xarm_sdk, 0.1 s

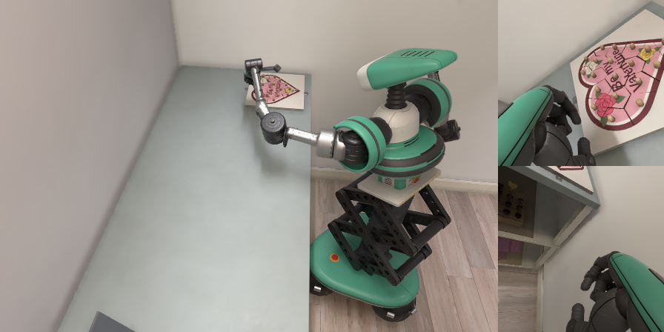R 341 -402 884, 1 -1 -100, 97 25 0, 10, tips 18 29 107, 18 65 108, 6 43 74, -10 40 66, -21 39 59. L 714 147 920, 3 -1 -100, -79 61 -3, 10, tips 18 -29 106, 18 -65 108, 6 -44 74, -10 -40 66, -22 -40 59. Base. Camera -474 1128 1942, 56 -44 -70, -62 -79 0
right.set_servo_cartesian([340.6, -401.7, 884.3, 179.7, 0.4, 104.7])
right.set_gripper_position(87)
right.move_thumb(18.0, 29.2, 106.5)
right.move_index(17.8, 64.6, 107.6)
right.move_middle(6.5, 43.4, 74.0)
right.move_ring(-9.8, 40.1, 65.8)
right.move_little(-21.2, 39.3, 59.3)
left.set_servo_cartesian([714.1, 146.8, 919.8, -178.4, 0.4, -127.5])
left.set_gripper_position(89)
left.move_thumb(17.8, -29.1, 106.4)
left.move_index(17.7, -64.9, 107.6)
left.move_middle(6.5, -43.6, 74.0)
left.move_ring(-9.5, -40.2, 65.7)
left.move_little(-21.7, -39.6, 59.0)
base.move(0.0, 0.0, 0.0)

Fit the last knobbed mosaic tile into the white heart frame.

right.set_servo_cartesian([340.7, -401.6, 884.4, 179.8, 0.5, 104.7])
right.move_thumb(18.0, 29.3, 106.3)
right.move_index(17.8, 64.6, 107.5)
right.move_middle(6.5, 43.7, 73.6)
right.move_ring(-9.8, 40.1, 65.7)
right.move_little(-21.0, 39.2, 59.3)
left.set_servo_cartesian([708.7, 207.8, 922.3, -178.9, 0.4, -129.4])
left.set_gripper_position(88)
left.move_thumb(17.7, -28.4, 105.7)
left.move_index(17.7, -64.8, 107.5)
left.move_middle(6.1, -43.5, 73.8)
left.move_ring(-9.5, -39.8, 65.1)
left.move_little(-21.1, -39.0, 59.5)
base.move(0.1, -0.1, 0.0)
